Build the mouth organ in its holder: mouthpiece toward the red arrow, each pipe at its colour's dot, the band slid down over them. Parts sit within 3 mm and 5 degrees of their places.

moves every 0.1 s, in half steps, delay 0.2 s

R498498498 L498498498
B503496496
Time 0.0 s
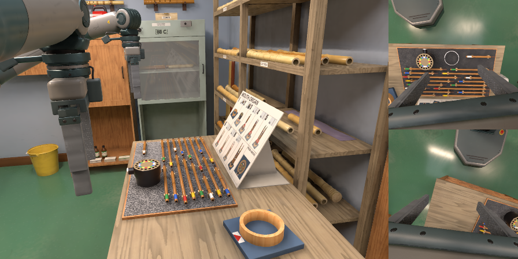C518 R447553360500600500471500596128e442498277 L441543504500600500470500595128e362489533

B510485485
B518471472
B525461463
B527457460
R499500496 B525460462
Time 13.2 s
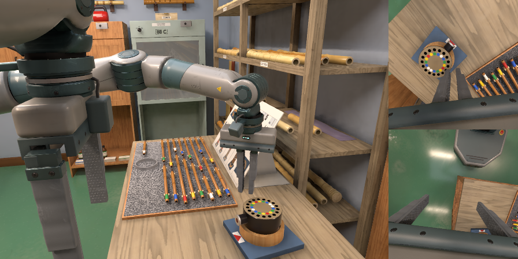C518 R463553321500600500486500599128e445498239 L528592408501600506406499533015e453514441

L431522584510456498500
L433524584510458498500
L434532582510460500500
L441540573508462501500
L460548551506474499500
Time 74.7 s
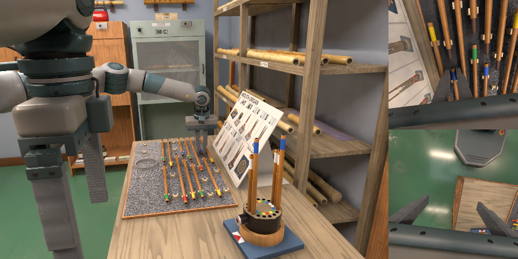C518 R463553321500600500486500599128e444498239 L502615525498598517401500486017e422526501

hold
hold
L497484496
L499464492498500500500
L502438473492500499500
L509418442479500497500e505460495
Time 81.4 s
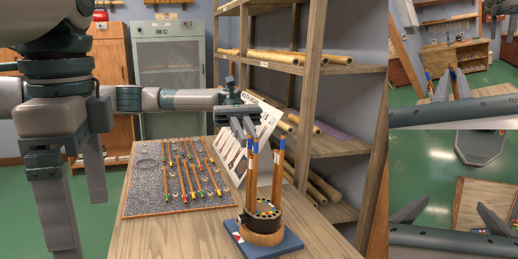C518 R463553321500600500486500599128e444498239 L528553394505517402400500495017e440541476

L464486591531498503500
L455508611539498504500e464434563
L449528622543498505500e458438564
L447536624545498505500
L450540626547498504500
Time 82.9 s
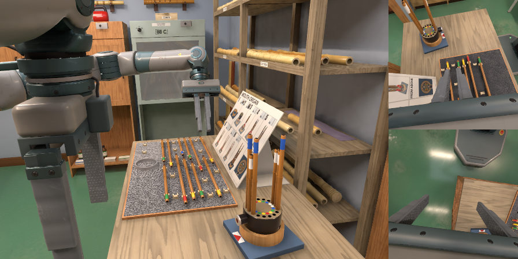C518 R463553321500600500486500599128e445498239 L503568463504585447401499490017e415514506

L449560624545498505500e469494521
L451562624545498505500e474492516
L451564622545498505500
L453564621543498505500
L453564619543498505500
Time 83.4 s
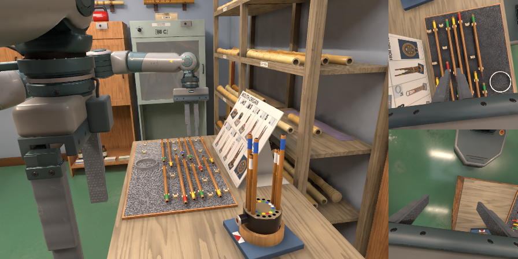C518 R463553321500600500486500599128e445498239 L493582490502597478401499488017e407513512

L454566617541498505500
L455570609539498506500
L465568585531500503500
L478564550520500501500
L489548520510500500500
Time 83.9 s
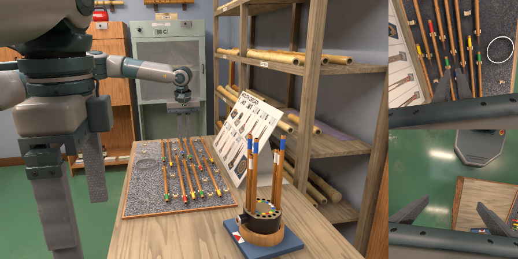C518 R463553321500600500486500599128e444498239 L484597516498600509401500486017e401515516

L497528505
hold
hold
hold
hold
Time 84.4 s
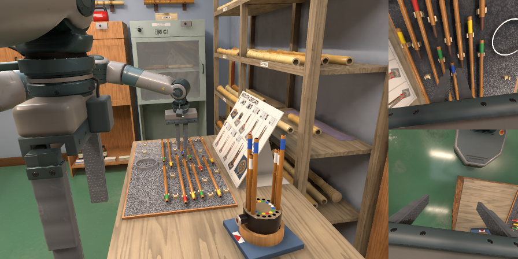C518 R463553321500600500486500599128e444498239 L482607523498598517401500486017e400519517

hold
hold
L499496496
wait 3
L500510498
L498520498e513504494
L498530498
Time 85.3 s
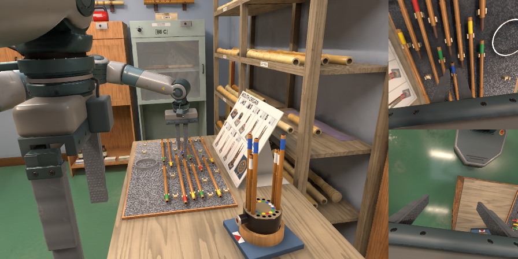C518 R463553321500600500486500599128e445498239 L482607522498598517401500486017e401519517

L498530498
L498528498
L498524498
hold
L498506498
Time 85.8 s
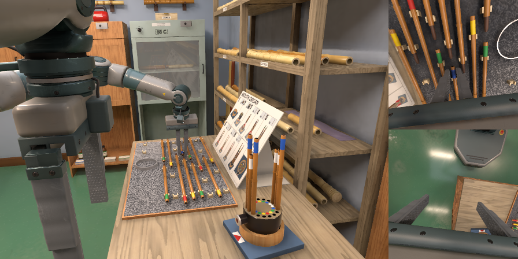C518 R463553321500600500486500599128e445498239 L482613522498598517401500486017e402520516

hold
hold
hold
L500498498500500500483
hold
hold
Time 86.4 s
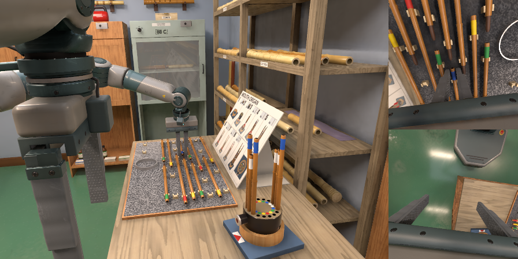C518 R463553321500600500486500599128e445498239 L482615522498598517401500486017e402521516

hold
L500484498
L501462494498500498500
L510438476491500497500
L523420445481500495500
L537410419471498495500
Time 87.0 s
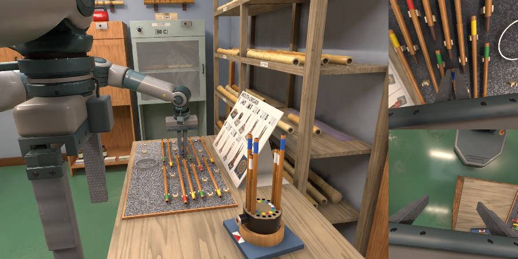C518 R463553321500600500486500599128e445498239 L482613522498599517401500486009e402521516

L547408405465498494500
L550408398463498494500
L550408397463498494500
L550410395462500492500e537482476
L550410395460500492500e534484474
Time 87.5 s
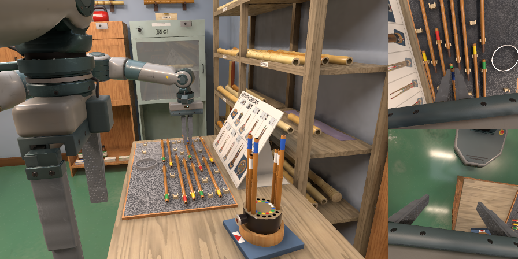C518 R463553321500600500486500599128e445498239 L490595506502600497401501485009e404516514

L551410394460498492500e536488472
L553412394460498492500e540494469
L553414392460498492500e541494467
L553414392458498491500
L555416390458498491500
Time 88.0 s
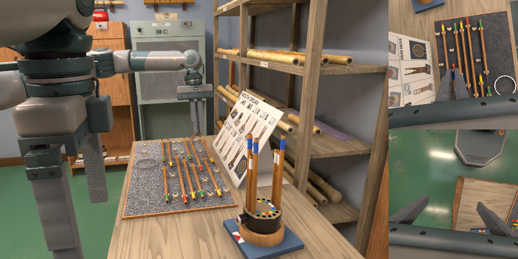C518 R463553321500600500486500599128e445498239 L501576484507595469401501483009e411512509

L554416388458498491500
L556420385458498491500
L558424385456498491500
L558430383454498489500
L558436383454498489500
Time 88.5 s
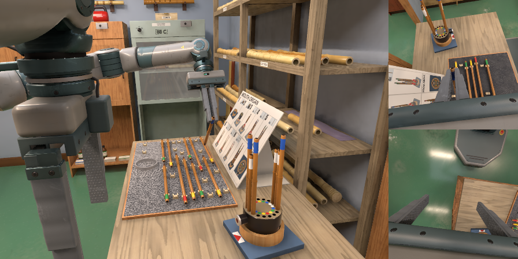C518 R463553321500600500486500599128e445498239 L513558460512581442402502482009e420512502

L559442381454498489500e549532451
L559450381454498491500e552536445
L562460382452496492500e551546443
L560468383452496490500
L560476385454496489500
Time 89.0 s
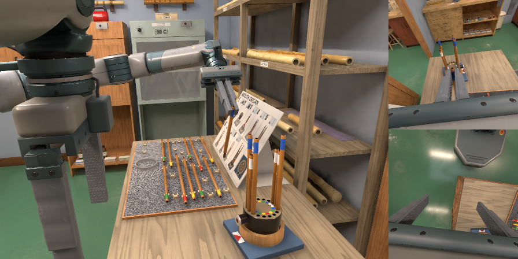C518 R463553321500600500486500599128e445498239 L526545435517556419402501480009e430518493

L558482387454496489500
L554488396460498492500
L545496414471498495500
L532504436
L518514459493498497500
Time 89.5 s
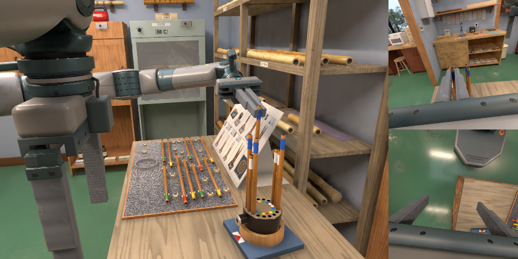C518 R463553321500600500486500599128e444498239 L539540410521525405402500478009e440530479

L507516479
L501512492
hold
hold
hold
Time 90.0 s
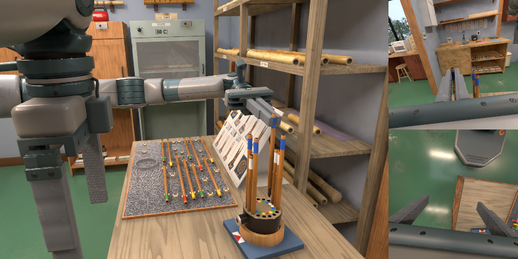C518 R463553321500600500486500599128e444498239 L544543401522517404403500477009e444535471

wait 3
L494496503
hold
hold
L494498501
hold
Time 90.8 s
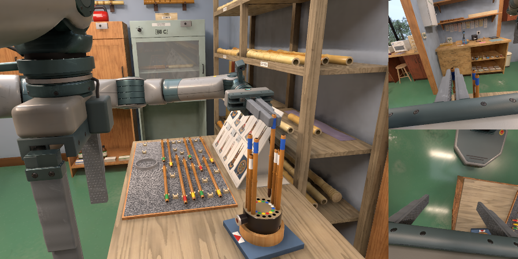C518 R463553321500600500486500599128e444498239 L544543401522518404403500477009e443535471

hold
L496504499
L496510499
L496512499
L496512499
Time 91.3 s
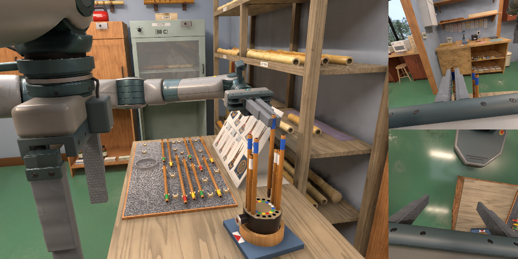C518 R463553321500600500486500599128e444498239 L544543401522518404403500477009e443535472

L496512501
L496514501
L496520501
L496526499
L496530501
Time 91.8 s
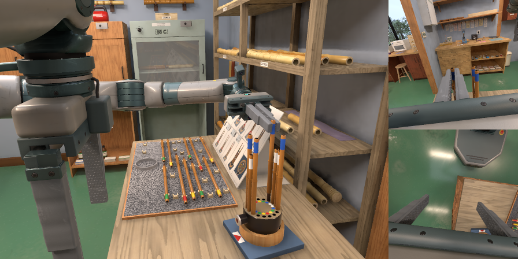C518 R463553321500600500486500599128e444498239 L544547401522517404403500477009e443537471

L498530500
L496522501
hold
hold
hold
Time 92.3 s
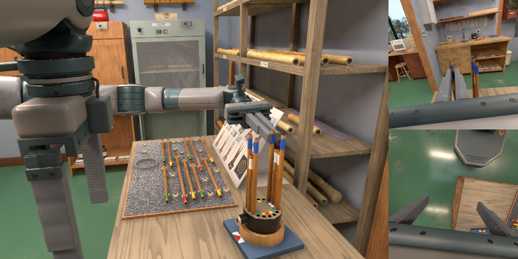C518 R463553321500600500486500599128e444498239 L544553401522517404403500477009e443540470

hold
L498500500500500502510
L498500498500500502508
hold
L496496499
L494492501
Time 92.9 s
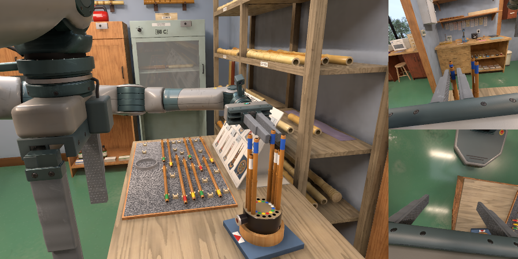C518 R463553321500600500486500599128e444498239 L544553401522517404403500477018e443541470

L493474507
L492456513502500500500
L482458523514500502500
L468478530527502504500e485442535
L457504533540502508500
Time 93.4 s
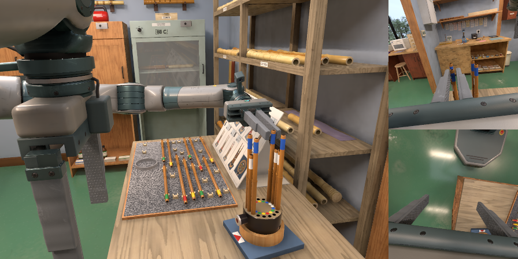C518 R463553321500600500486500599128e444498239 L543550401522518404403500477017e443539471

L451524534544502509500
L451536534546502509500
L451542532548502508500
L451544534548502510500
L451546534548502510500
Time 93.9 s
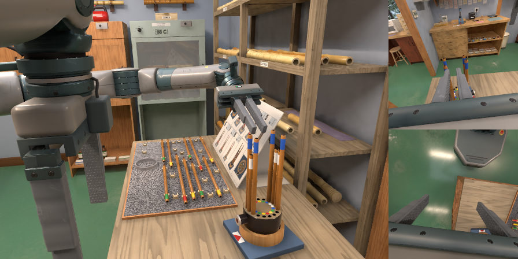C518 R463553321500600500486500599128e444498239 L536551408520543412402501478017e438526482

L451548536548504510500
L451552536548504510500
L452554538548502510500
L452556538548502510500
L452558538548502510500
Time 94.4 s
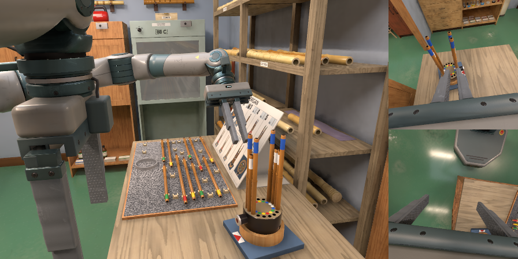C518 R463553321500600500486500599128e445498239 L526561416515572432402502481017e434515486

L452560538550504510500
L452564538548502510500e509462478
L450566541548502510500
L450568541548502508500
L450570541548504508500
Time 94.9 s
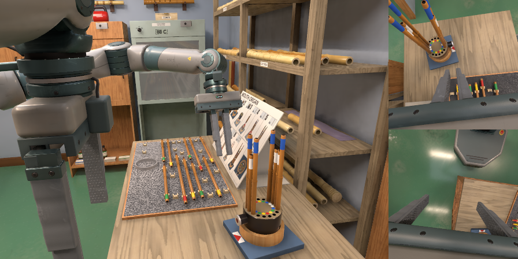C518 R463553321500600500486500599128e445498239 L516575424508592462401502483017e433507486

L450572541548504510500
L452572540548502510500
L454576538546502509500
L457580535544502509500
L468578526531502505500e528518461
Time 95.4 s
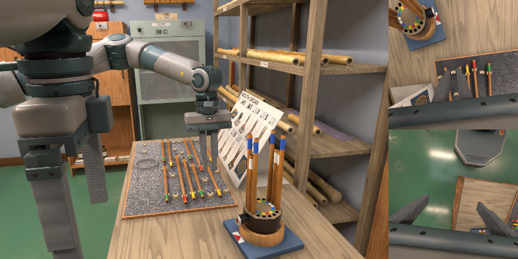C518 R463553321500600500486500599128e445498239 L506590433501600496401501485017e435502480

L482568515517500503500
L493542505506500501500
L496520503
hold
hold
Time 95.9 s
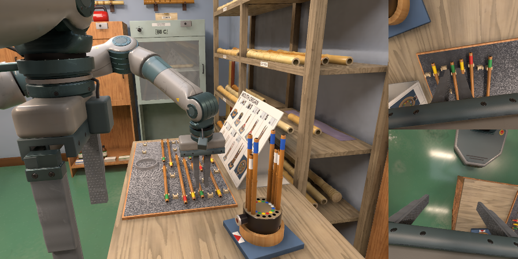C518 R463553321500600500486500599128e445498239 L500606438498598517401500486017e440505474

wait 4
L500498500
hold
hold
hold
L498516500500500500497
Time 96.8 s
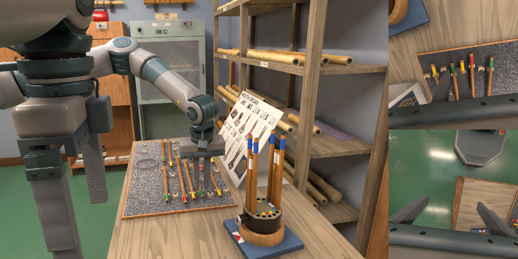C518 R463553321500600500486500599128e445498239 L500607438498598517401500486017e440505474

L500532500
L500542500
L500538500
L498526500
hold
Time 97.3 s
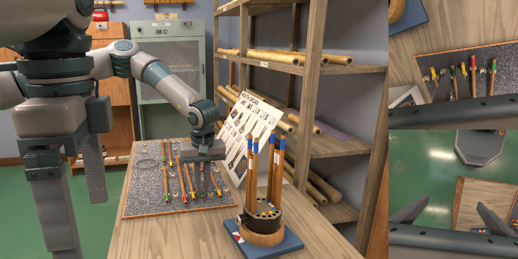C518 R463553321500600500486500599128e445498239 L501611438497598517401500486014e441508473

hold
hold
L498498502500500500486
hold
hold
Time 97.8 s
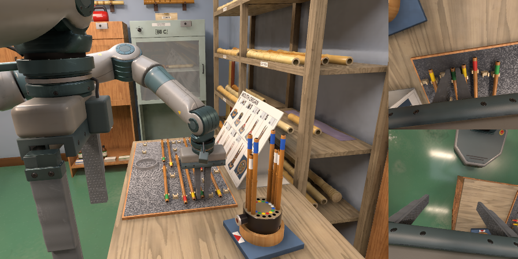C518 R463553321500600500486500599128e445498239 L501614438498598517401500486014e442510473

L498498500
L498494500
L500476498498500498500
L501450496494500499500
L508416487483500497500
L515390477471502497500e473462533
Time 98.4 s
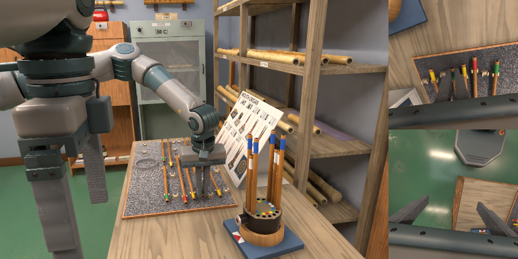C518 R463553321500600500486500599128e445498239 L501613438498599517401500486009e441510473

L521376468461502496500
L524372464455502495500
L526374463453502496500
L526374463453502496500
L526376463453502496500
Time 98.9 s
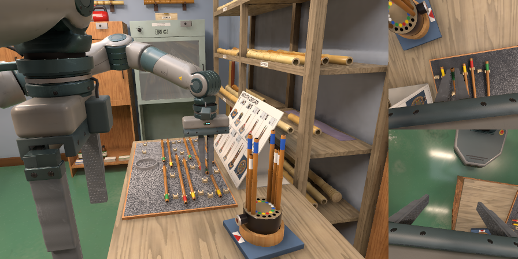C518 R463553321500600500486500599128e445498239 L505589432500600493401499487009e435502481

L526378463453502496500
L526382461453502496500e495504507
L526386463452502494500e499506504
L526392463452502494500
L526396463452502494500
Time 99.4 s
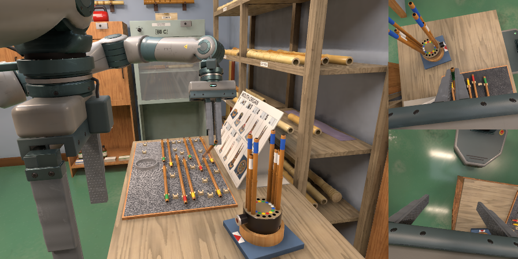C518 R463553321500600500486500599128e445498239 L511563424503591459401498489009e431501486

L526404463453502496500
L524410464453502496500
L524422464453502496500
L525428466452502494500
L525440467452502494500
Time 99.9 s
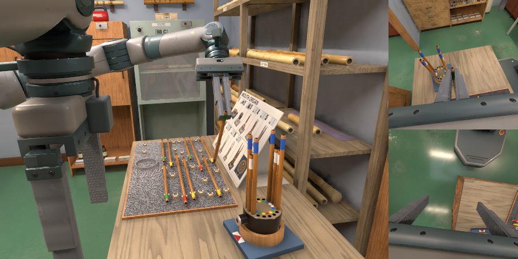C518 R463553321500600500486500599128e445498239 L517542416504571430400498492009e432505486

L525448469452500494500
L525460467452500494500
L525468467453502496500
L527476467453502496500
L531482465455502495500
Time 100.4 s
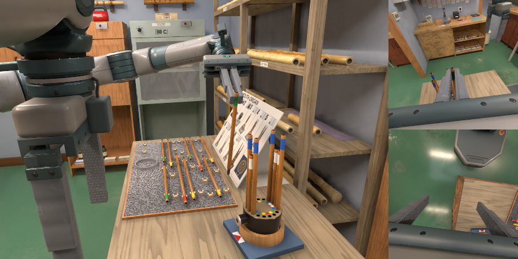C518 R463553321500600500486500599128e445498239 L523530409506543410400499493009e436514484

L541488455467500495500
L547494444479500497500
L546498434
L535500427
L513500433
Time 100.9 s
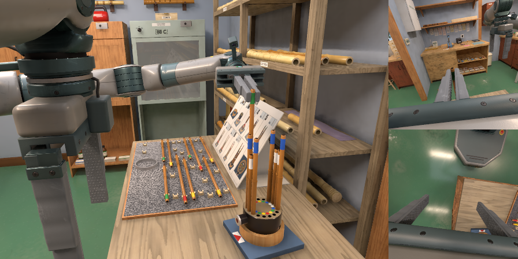C518 R463553321500600500486500599128e445498239 L532528400505518402400500495009e443525474

L495502442e506502489
L483510460e497508509
L484516474
L488514488
hold
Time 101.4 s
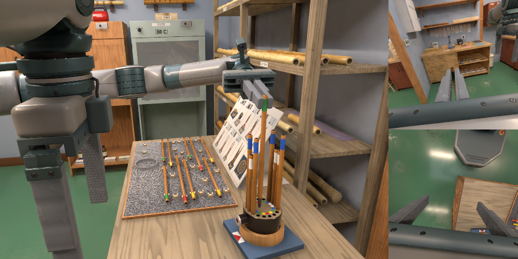C518 R463553321500600500486500599128e445498239 L534529387505518402400500495009e446525466

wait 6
L496498501
hold
hold
L496504501
L498510500
L498512500
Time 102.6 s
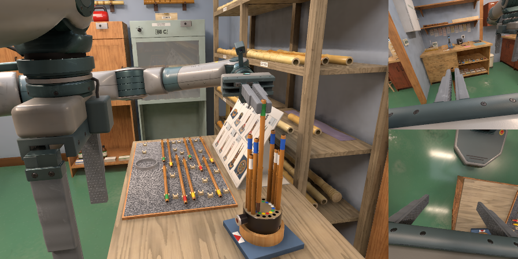C518 R463553321500600500486500599128e444498239 L533531386505518402400500495009e446527467

L498512500
L496512499
L496512501
L496518501
L496526501
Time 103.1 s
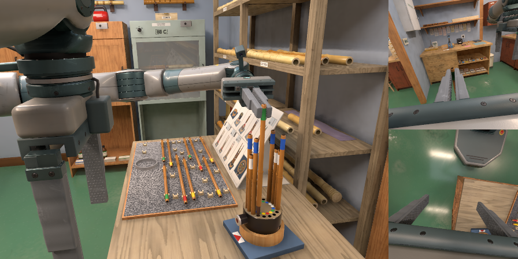C518 R463553321500600500486500599128e444498239 L533533385505518402400500495009e446528467

L496532501
L496532501
L496520501
hold
hold
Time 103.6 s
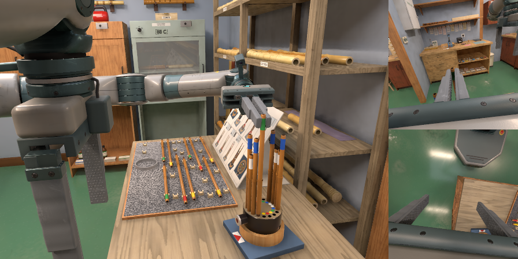C518 R463553321500600500486500599128e444498239 L533539385505518402400500495009e446532467

hold
hold
L496500501500500500510
L496500501500500500508
hold
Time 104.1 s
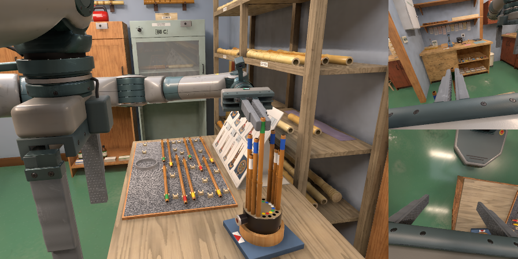C518 R463553321500600500486500599128e444498239 L533540386505518402400500495009e445532467

hold
L496484503
L496464511
L485456521506500501500
L467470532521500503500
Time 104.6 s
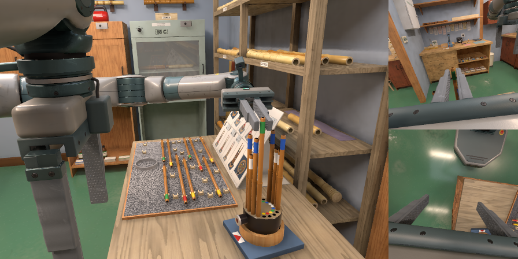C518 R463553321500600500486500599128e444498239 L533540386505518402400500495017e445532467

L450496541533498503500
L438520545543498503500
L435538547547498504500e459436561
L433548546550498506500
L433552548550498506500
